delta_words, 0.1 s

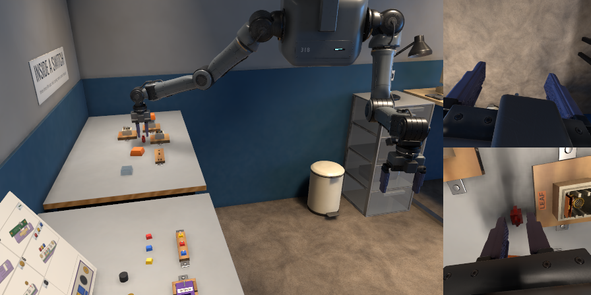R -416 594 1606, 0 100 0, 97 0 24, 30. L 574 554 951, 0 100 0, -100 0 6, 94. Base. Camera 643, -1 39 92, 100 2 0

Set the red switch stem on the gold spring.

R down 13 away 1 tipaway 0 L right 0 B500500500
